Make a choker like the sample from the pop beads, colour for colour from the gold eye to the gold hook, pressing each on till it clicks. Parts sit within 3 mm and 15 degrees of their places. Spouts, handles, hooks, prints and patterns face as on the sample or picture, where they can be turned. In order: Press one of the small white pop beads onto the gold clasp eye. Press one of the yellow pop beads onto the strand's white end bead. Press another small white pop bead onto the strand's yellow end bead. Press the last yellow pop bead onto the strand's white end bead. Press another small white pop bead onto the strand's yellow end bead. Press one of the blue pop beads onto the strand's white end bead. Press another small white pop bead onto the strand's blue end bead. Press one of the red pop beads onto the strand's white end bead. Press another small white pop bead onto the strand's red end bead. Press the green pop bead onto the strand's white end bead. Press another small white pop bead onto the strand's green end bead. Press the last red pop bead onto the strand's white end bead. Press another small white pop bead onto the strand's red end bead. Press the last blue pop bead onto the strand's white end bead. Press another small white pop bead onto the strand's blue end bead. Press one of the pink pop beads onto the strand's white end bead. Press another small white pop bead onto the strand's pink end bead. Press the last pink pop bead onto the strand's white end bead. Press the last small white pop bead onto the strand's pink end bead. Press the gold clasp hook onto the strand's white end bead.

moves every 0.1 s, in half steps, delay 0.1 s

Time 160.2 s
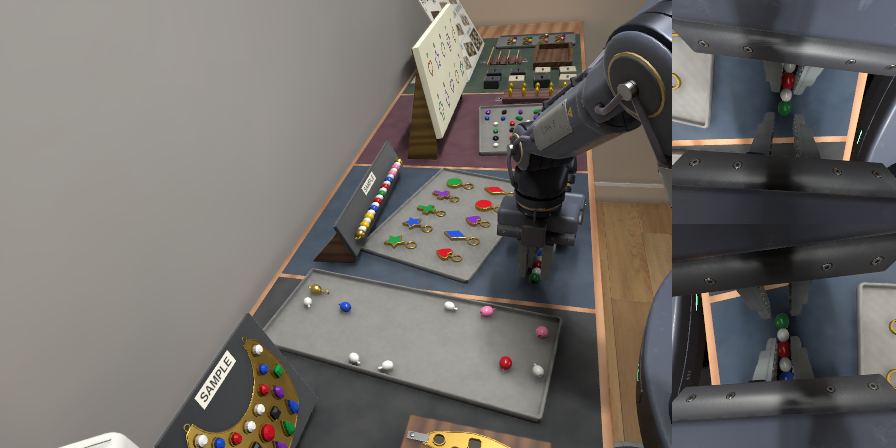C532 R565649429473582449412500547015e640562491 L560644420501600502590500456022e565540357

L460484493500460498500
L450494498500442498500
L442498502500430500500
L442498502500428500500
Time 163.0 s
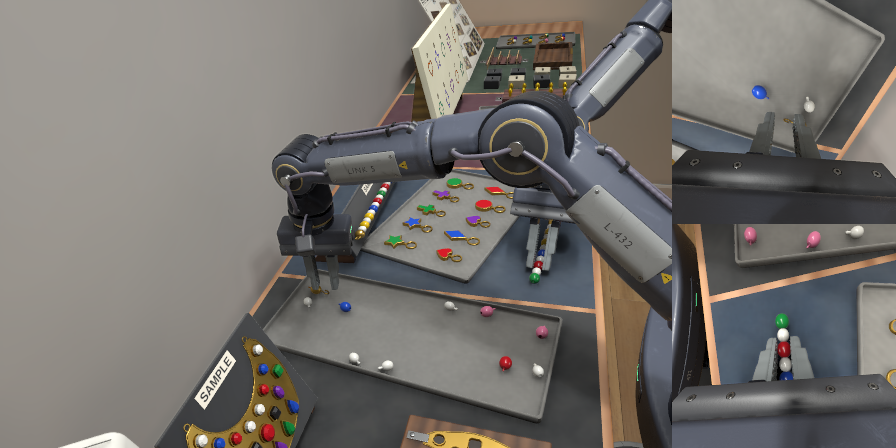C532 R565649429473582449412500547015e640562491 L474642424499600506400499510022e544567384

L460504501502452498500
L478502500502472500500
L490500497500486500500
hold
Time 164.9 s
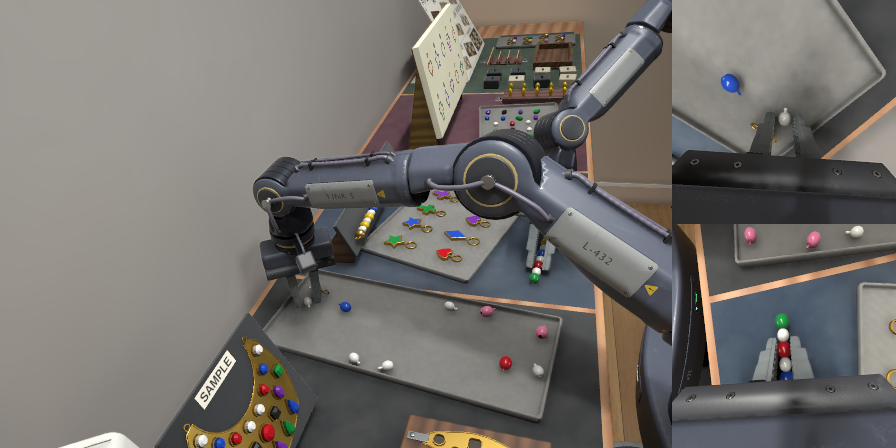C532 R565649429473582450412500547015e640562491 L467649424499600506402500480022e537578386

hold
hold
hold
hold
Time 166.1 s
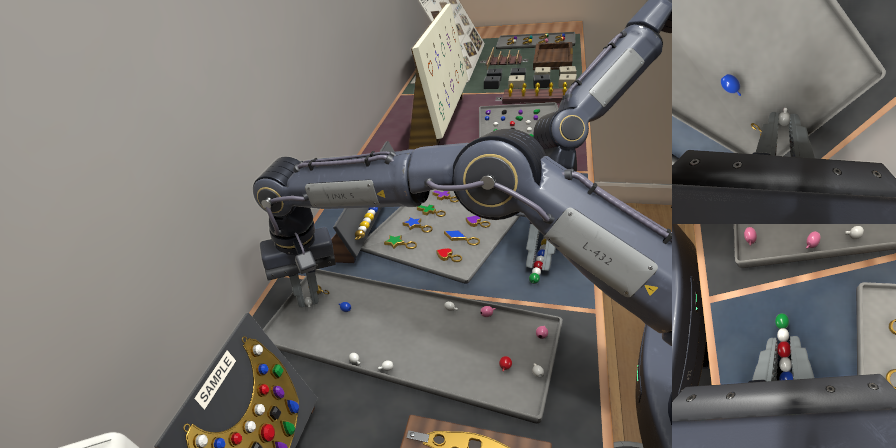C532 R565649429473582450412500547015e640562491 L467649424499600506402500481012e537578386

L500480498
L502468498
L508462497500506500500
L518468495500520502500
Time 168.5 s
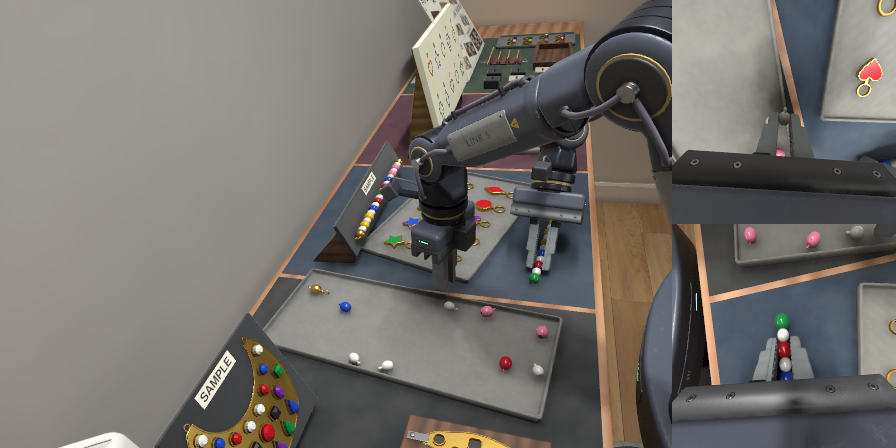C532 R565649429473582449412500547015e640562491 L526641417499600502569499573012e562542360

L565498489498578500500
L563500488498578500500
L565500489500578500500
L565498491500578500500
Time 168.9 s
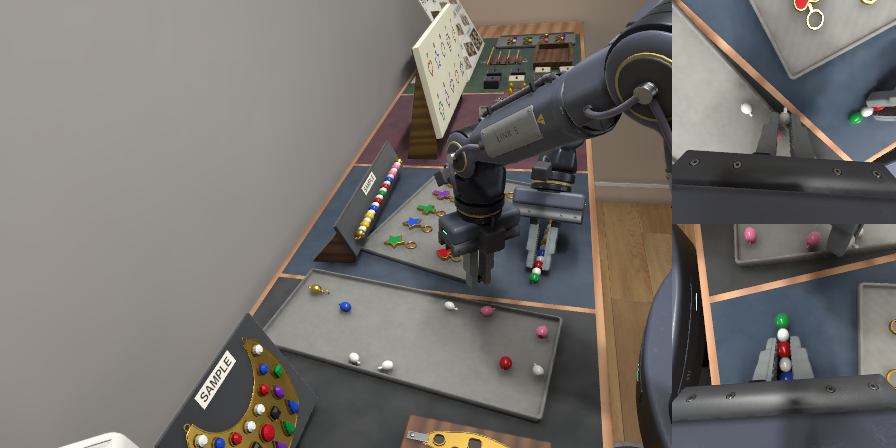C532 R565649429473582449412500547015e640562491 L538641415500600501597500526012e564540354

L563498490498576500500
L561500490498574500500
L557504492498568500500
L546514497500552500500
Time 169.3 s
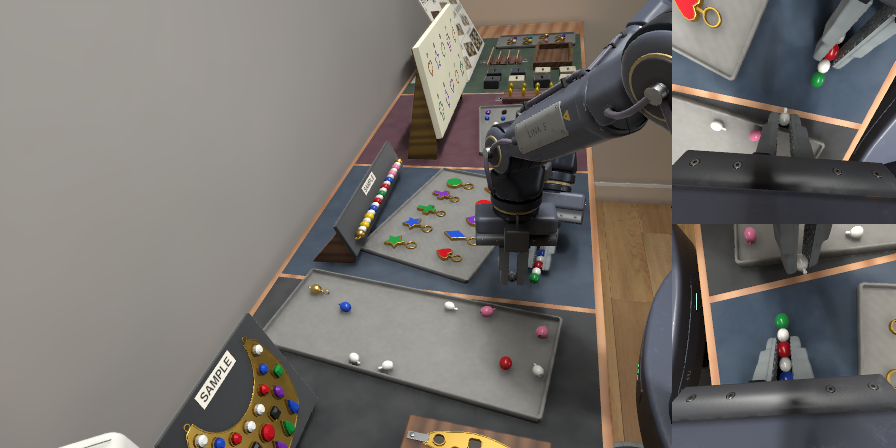C532 R565649429473582449412500547015e640562491 L551642413500600500596500473012e566538350

L534526504500534500500
L521534510500516500500
L515534511500506500500
L507526509
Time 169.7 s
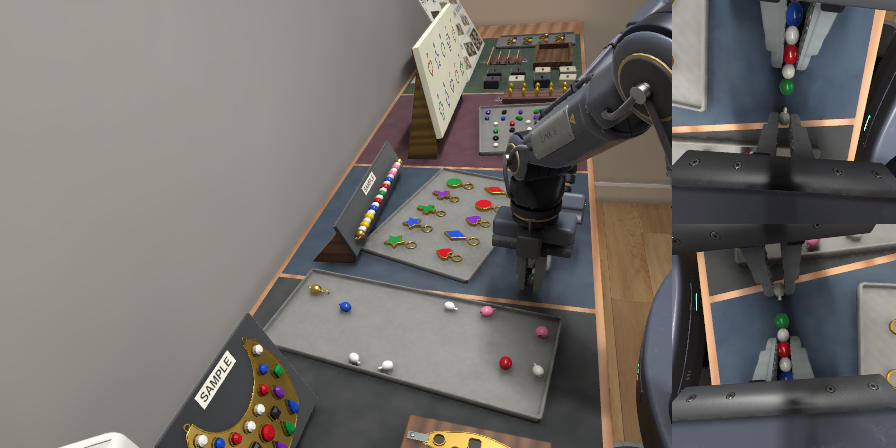C532 R565649429473582449412500547015e640562491 L557647415500600500588500453012e565539353

L504514506
L502504502
hold
hold
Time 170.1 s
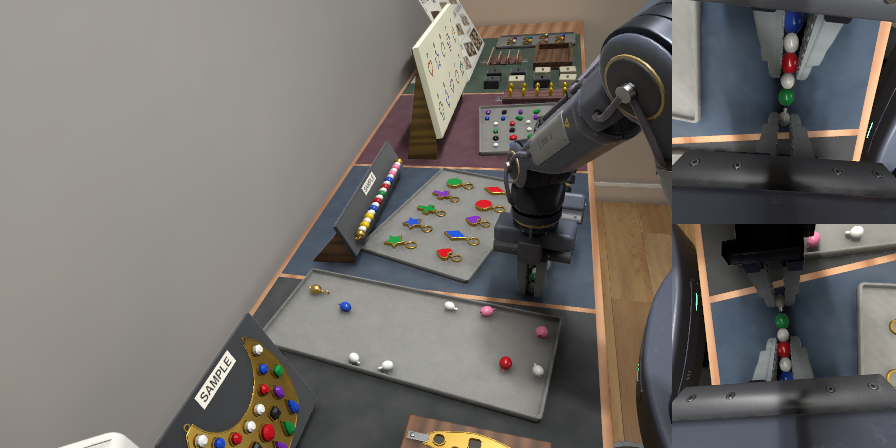C532 R565649429473582449412500547015e640562491 L558650416500600500588500453012e564540357

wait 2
L502500500500498500500
L502502502500496500500
L504502504
L504500506
L506498506
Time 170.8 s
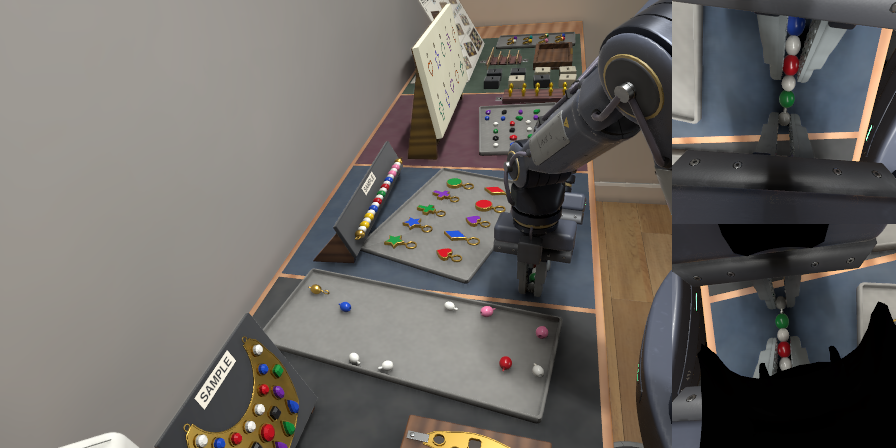C532 R565649429473582449412500547015e640562491 L558650417500600500589500454012e564540357

L506498506
R500500494 L507498509
R499500490 L507500509
R495500486 L507498513
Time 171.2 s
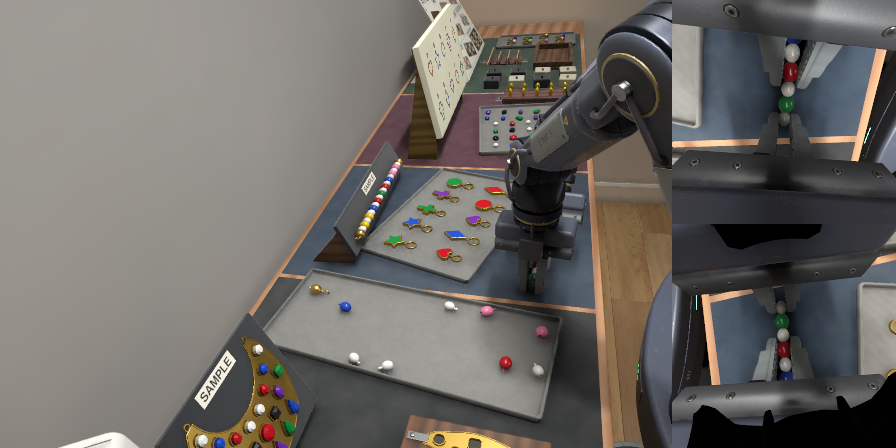C532 R565649429473582450412500548015e640562491 L559650418500600499589500454012e564540359

R493500481 L509498517
R492500477 L511498521
R490500475 L514498523
L514498525
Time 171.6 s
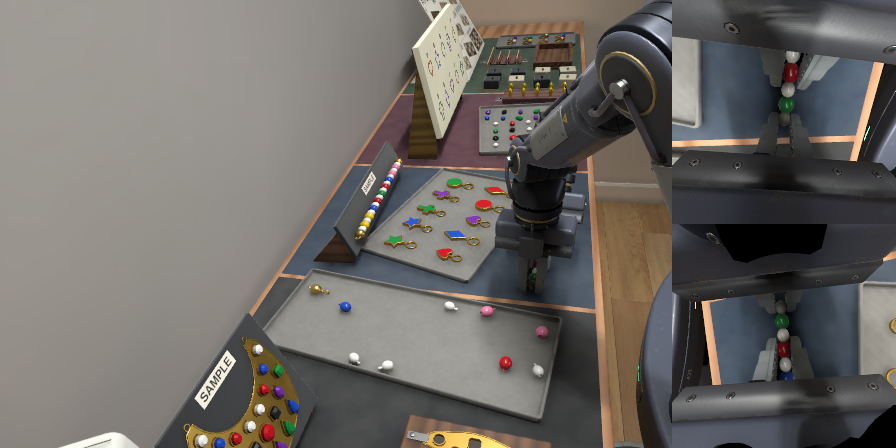C532 R565649429474583451412500548015e639561490 L559650418499600497589499455012e565541360

R490500475
hold
hold
R493500481e493518516 L509498515
R497500488e499520516 L505498508
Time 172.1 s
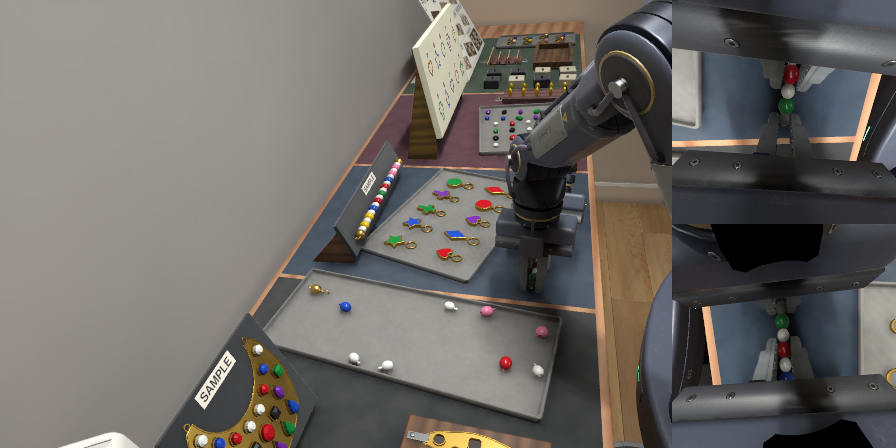C532 R565649429474584452412500548015e639560489 L559650418499600496589499455012e565541361

R498500494 L504498504
R500500498 L502498500
L500498498
R500500498
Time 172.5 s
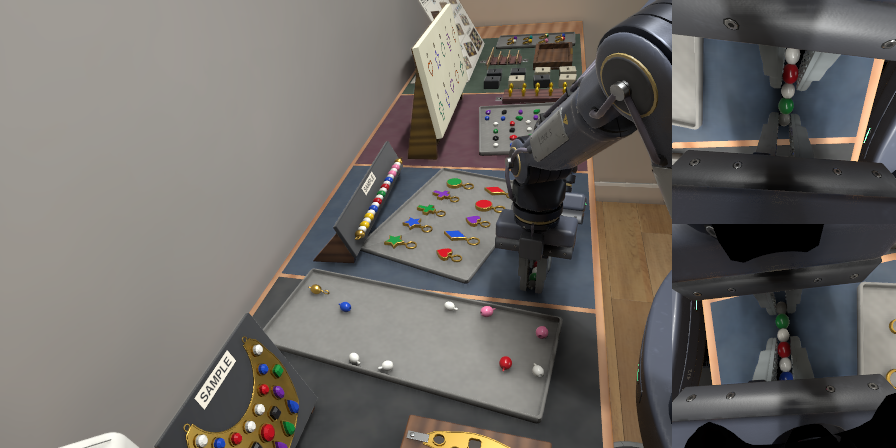C532 R565649429473582450412500547015e640562491 L559650418500600499589500454012e564541359

hold
hold
hold
R502500498500500500510 L500500498500500500511
R502500498500500500508
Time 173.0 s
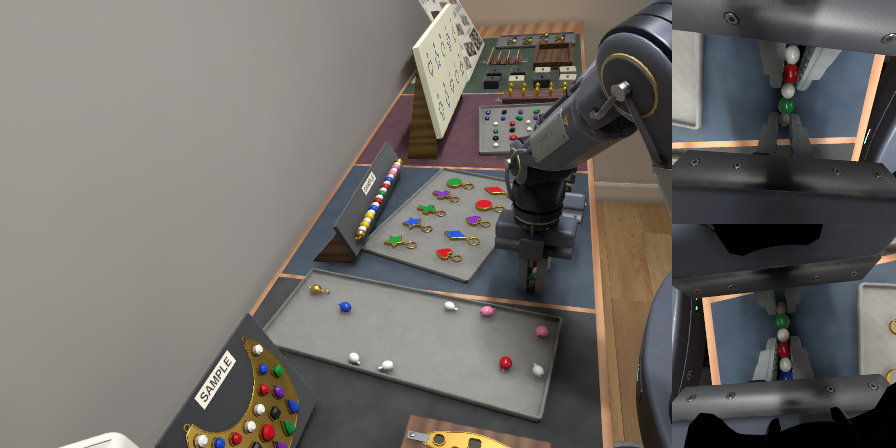C532 R565649429473582450412500547015e640563491 L559650418500600500589500454012e564541359

hold
hold
hold
hold
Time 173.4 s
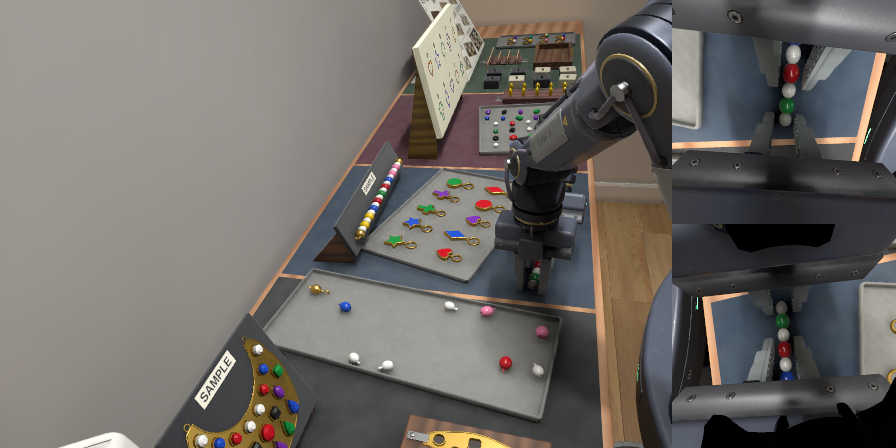C532 R565649429473582450412500547023e640563491 L559650418500600500589500454023e564541359

L502496496
L500488496
L498480494
R496498494 L495468488500498500500
R495498488 L491458481500494500500
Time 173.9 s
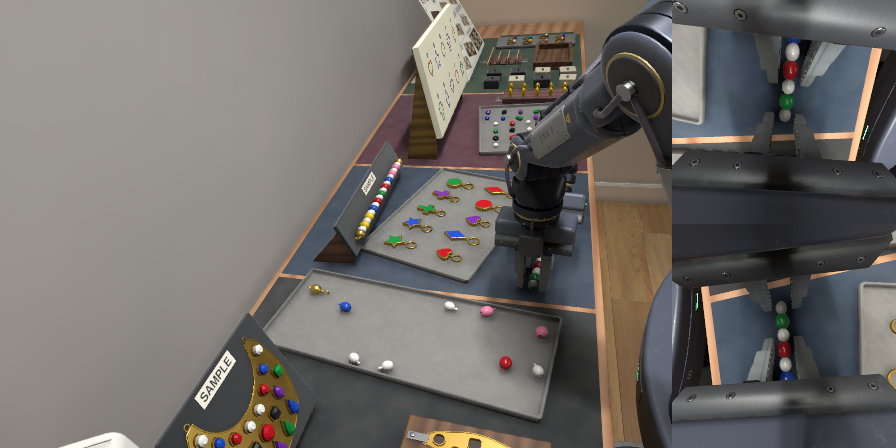C532 R565649429473582450412500547023e640563491 L559648417500600500589500454023e565540357

R489498479 L490464477502484500500
R488500473 L488478477500468500500
R486500471 L486492473500448500500
R488498473 L486498471500434500500
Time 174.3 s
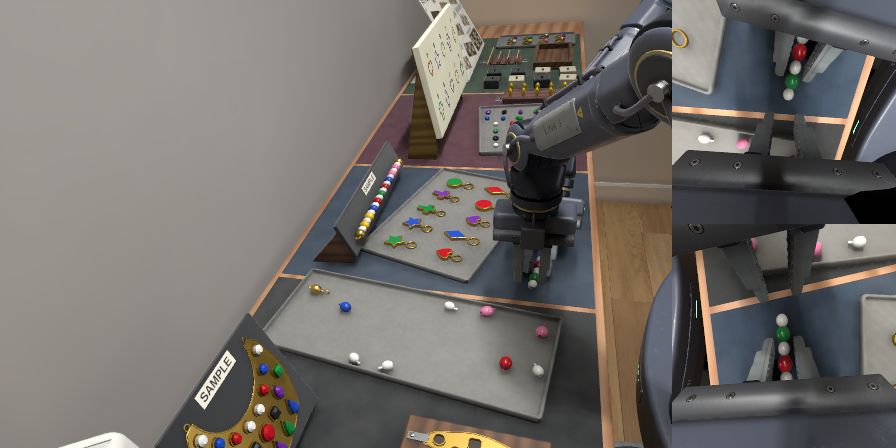C532 R563649425473582450412500547023e637562490 L556641413500600500595500470023e567538350

R491498479 L486498469500426500500
R495498488 L486498469500424500500
L484498469500422500500
L484500469500422500500
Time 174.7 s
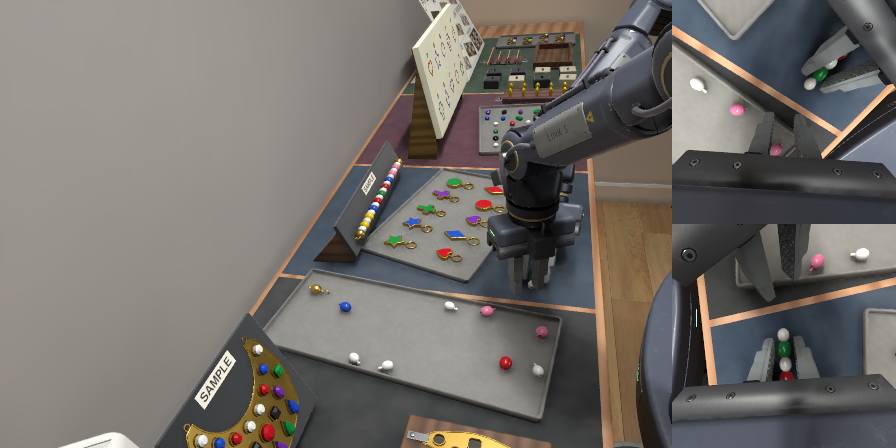C532 R561649421473582450412500547023e632561489 L553641407500600500598500521023e569537346

L484500469500420500500
L486500469500422500500
L484500469500422500500e517494487
L484498469500422500500
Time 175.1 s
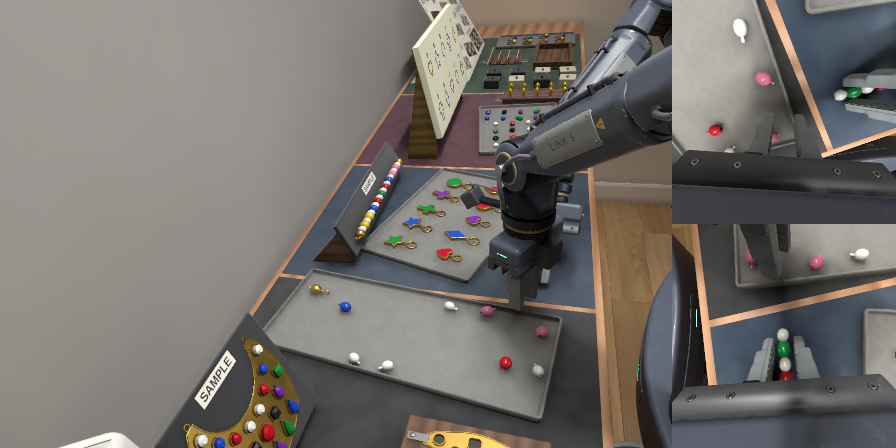C532 R561649421473582450412500547023e632561489 L550642401500600500572500570023e572536343

L484498469500422500500
L486500469500422500500
L484500469500420500500
L484500469500420500500
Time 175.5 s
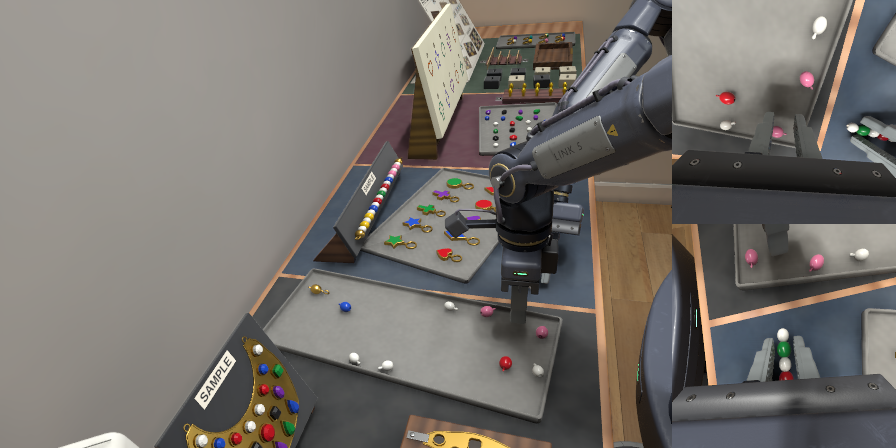C532 R561649421473582450412500547023e632562489 L546642395500600501523499597023e575535340

L484498469500424500500
L484498467500422500500
L486500469500422500500
L486500471500422500500
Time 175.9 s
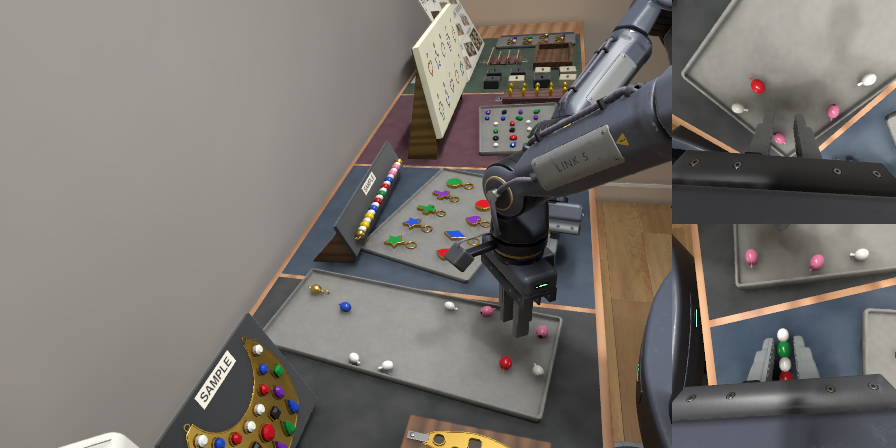C532 R561649421473582450412500547023e632562489 L543641388500600501469500595023e576535336

L484500469500422500500
L484502469500424500500
L488502473500432500500
L490502477500442500500
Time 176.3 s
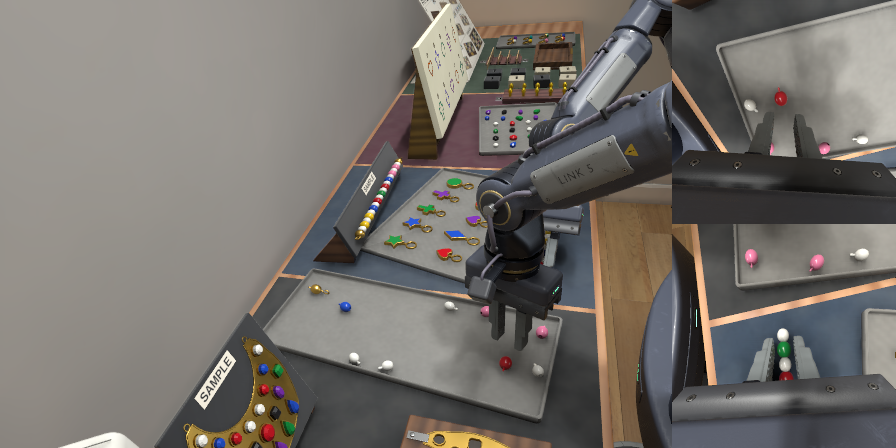C532 R561649421473582450412500547023e632562489 L540642382500600501424500565023e577535333

L493502483500460500500
L497502490500478500500
L500500496500492500500
hold
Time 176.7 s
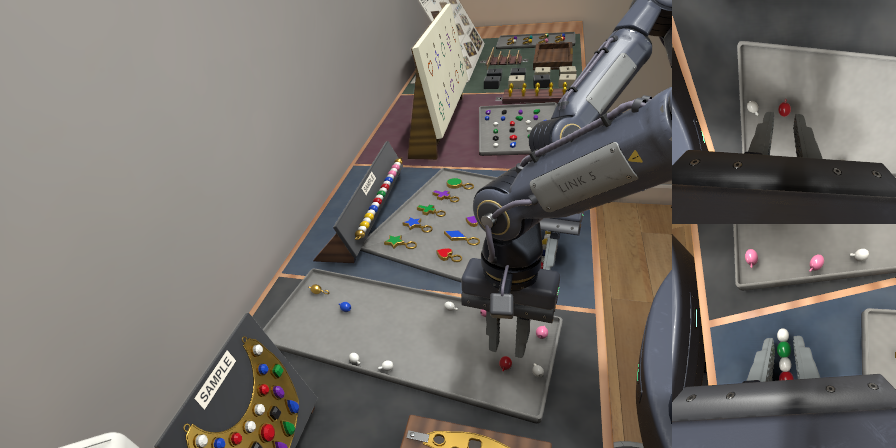C532 R561649421473582450412500547023e632562489 L538642379500600501410500544023e578535332

hold
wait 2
L500506500
L500516498500502500500
L500526498500504500500
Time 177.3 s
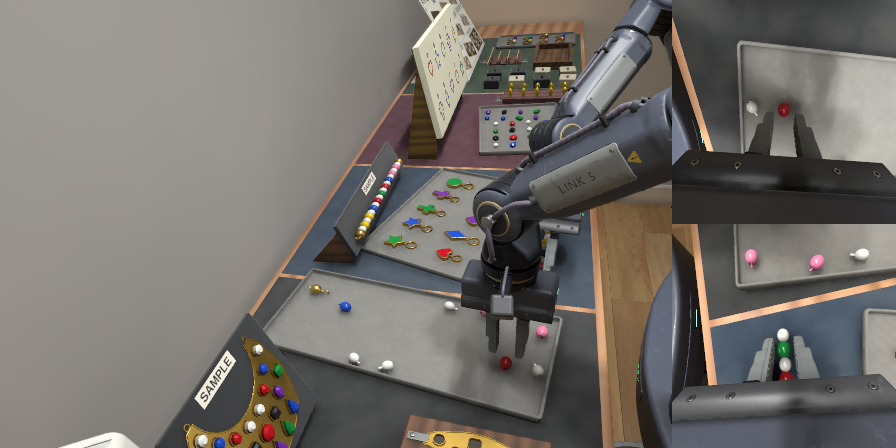C532 R561649421473582450412500547023e632562489 L538643380500600501410500544023e578535333

L502530498500504500500
L502526498
L502516498
hold
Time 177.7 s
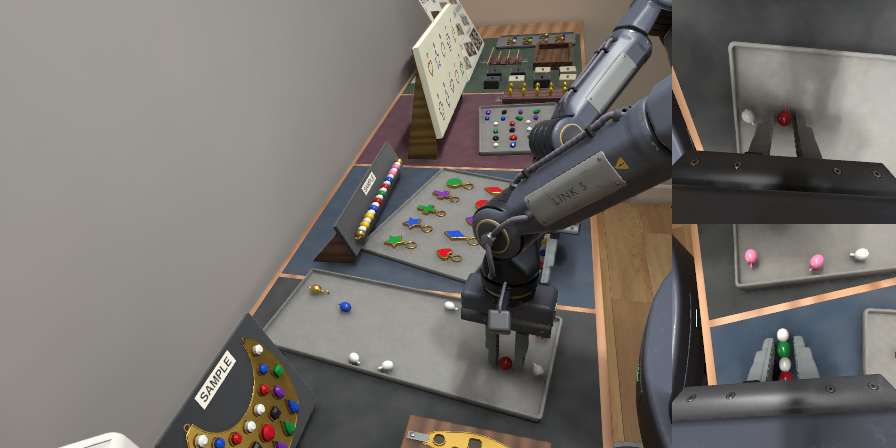C532 R561649421473582450412500547023e632561489 L538649379500600500411500546023e576535338

hold
hold
R502500498500500500477 L500498500500500500477
hold
hold
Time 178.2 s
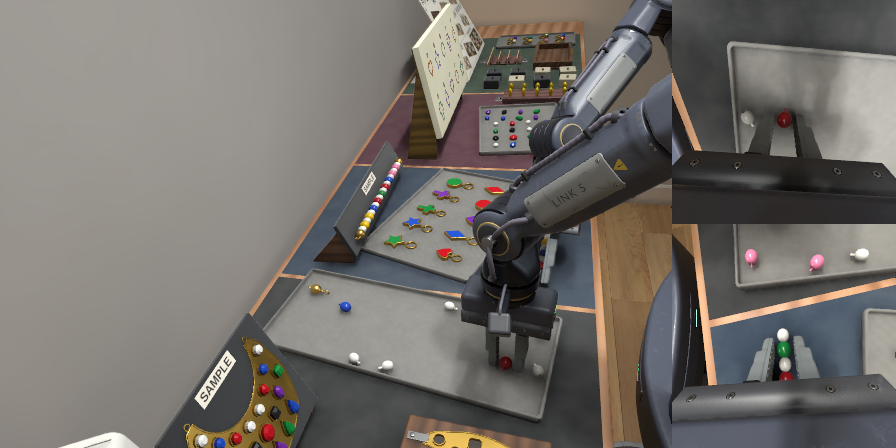C532 R561649421473582450412500547023e632561489 L538649379501600500411500546023e575535338

hold
hold
R502498500
hold
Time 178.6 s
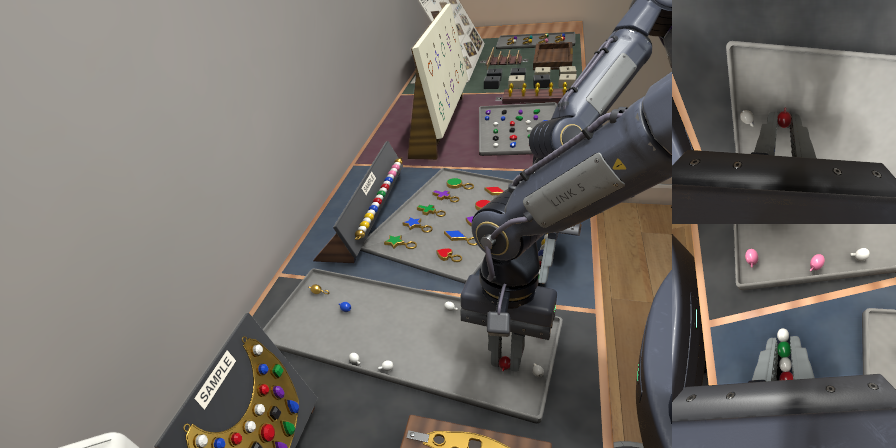C532 R561649421473582450412500547015e632562489 L538649379501600500411500546015e575535339

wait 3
R502500502 L502490498
R506500506 L502480498
R509498513 L502468500500502502500
R513498517 L504464502500506500500
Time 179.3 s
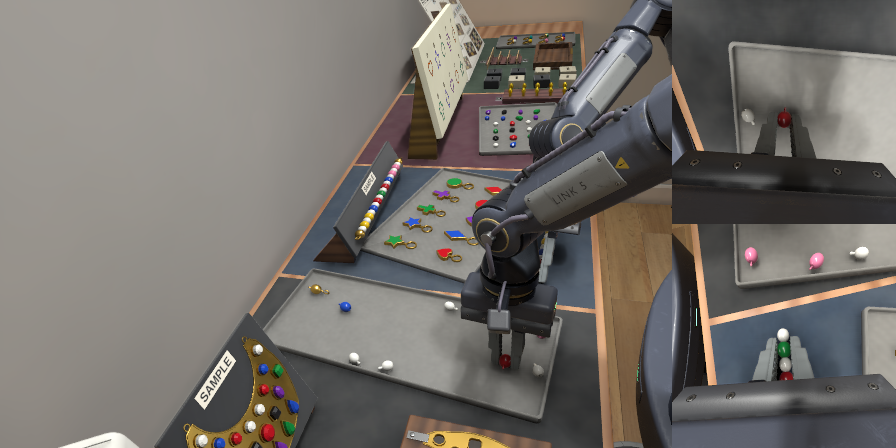C532 R561649422473582450412500547015e633562489 L538648379501600500411500546015e576535337

R513498519 L506468506500520500500
R513500521 L509480513500536500500
R513500521 L513490521500554500500
R511500517 L516498527500566500500
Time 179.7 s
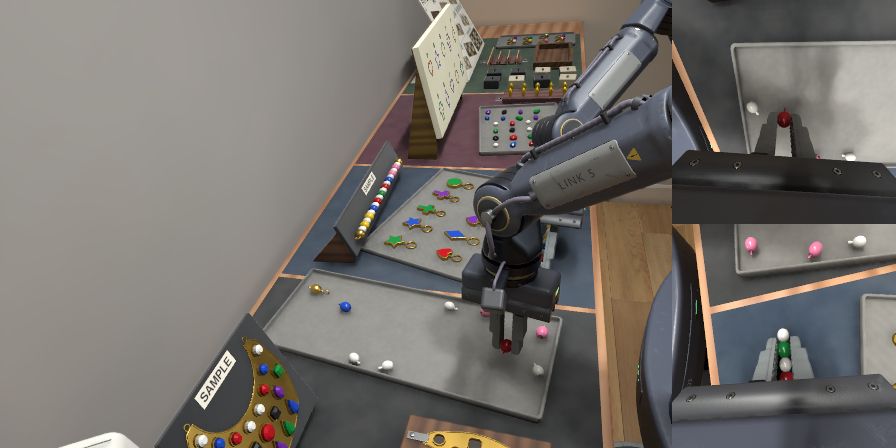C532 R563649426473582450412500547015e637562491 L539642381500600500418500557015e578535332

R507498511 L518500529502574500500
R506498506 L518500529502574500500
L518498527502576500500
L518498527500574500500
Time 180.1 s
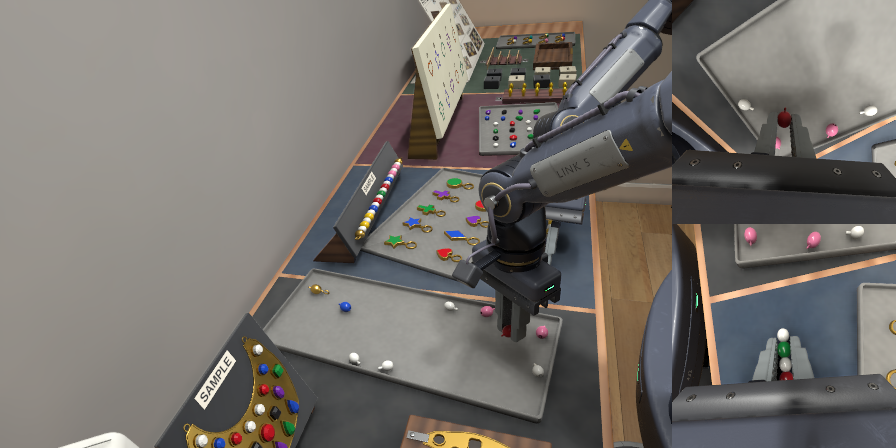C532 R565649429473582450412500547015e640563491 L542641387500600501456499590015e576535335

L518498529500574500500
L518500529502576500500
L518500529502574500500
L518500527502574502500
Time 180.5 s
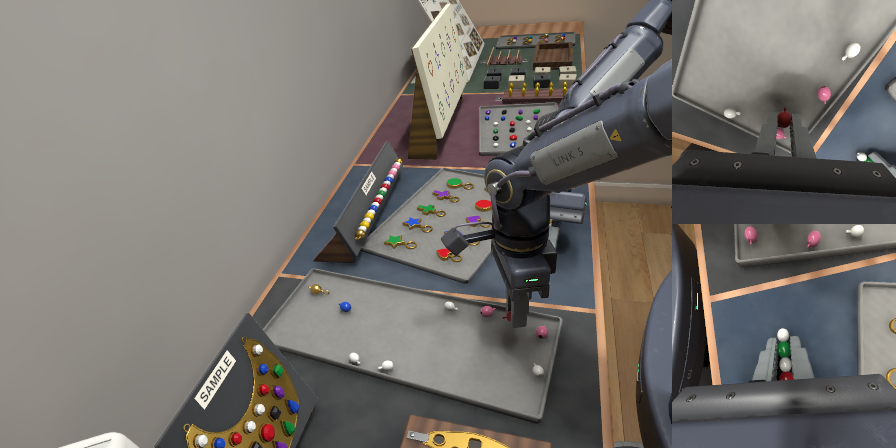C532 R565649429473582450412500547015e641563491 L546641393501600501507499600015e575535338

L518498529500574502500
L518498529500574500500e496500522
L518498529500574500500
L518500527502576500500
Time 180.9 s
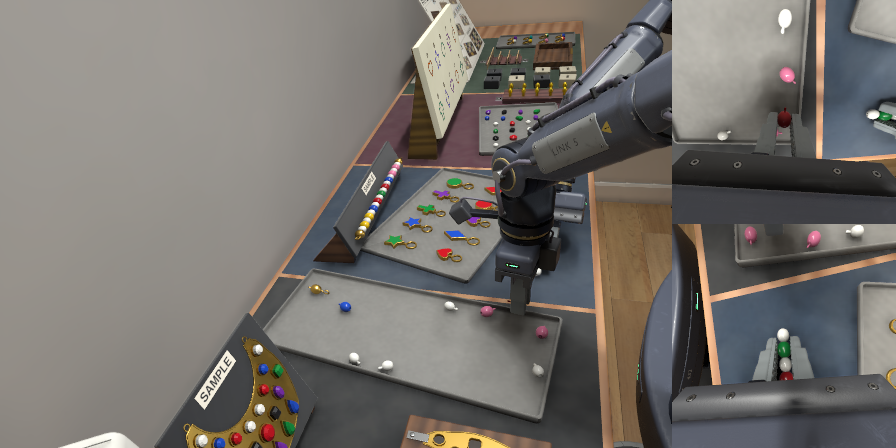C532 R565649429473582450412500547015e641563491 L549641399500600501556499583015e573535342

L518500529502576500500
L516498529502574500500
L518498527502574502500
L518498527502576502500
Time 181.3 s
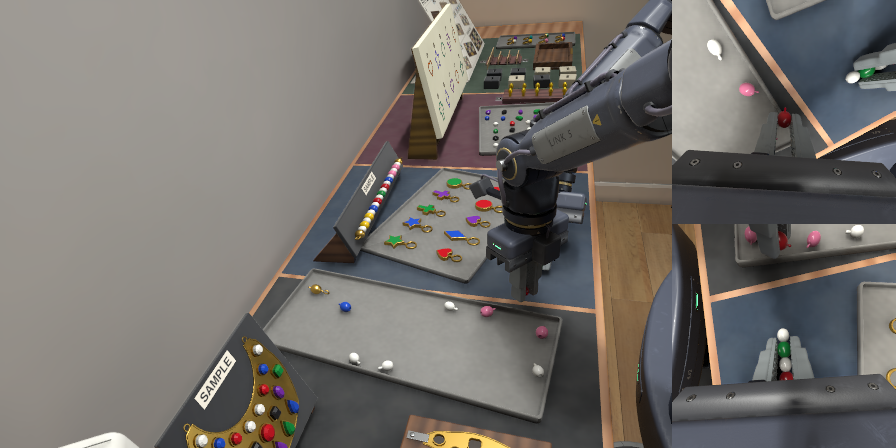C532 R565649429473582450412500547015e641563491 L552641406501600501590499543015e571536345

L518500529502576502500
L518500529500576500500
L516500527500570500500
L516504527502564500500
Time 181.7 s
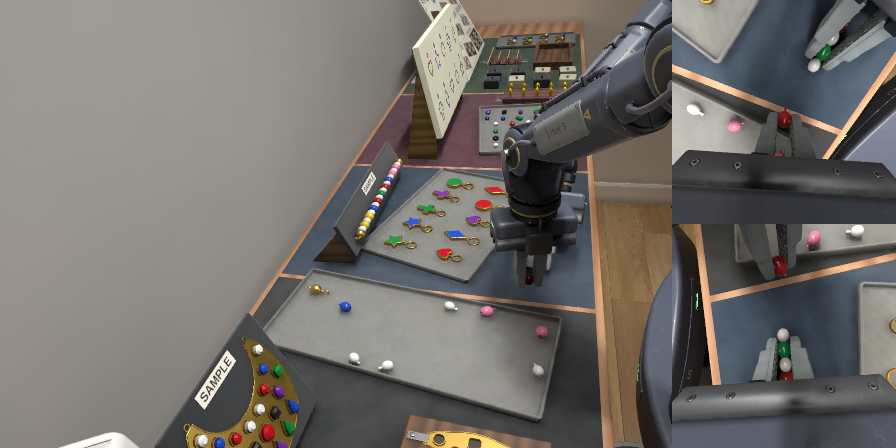C532 R565649429473582450412500547015e641562491 L556642412501600501599499490015e569537349

L516516525502552502500
L515526521502534502500
L511534517500516500500
L509534513
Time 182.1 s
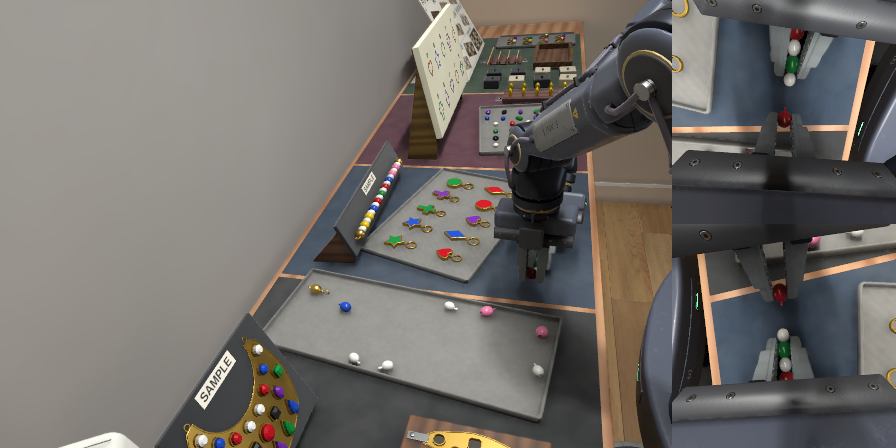C532 R565649429473582450412500547015e641562491 L558645417500600502589500455015e566539354

L505526510500500500500
L504514504
L502504500
hold
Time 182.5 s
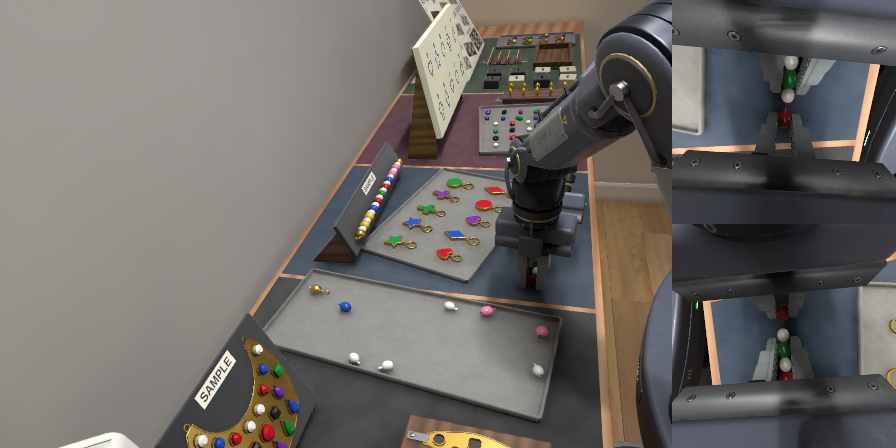C532 R565649429473582450412500547015e641562491 L560650420501600501588500453015e564541359

R500500498 L502500498
hold
hold
L500498498
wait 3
L504498500
L506498502
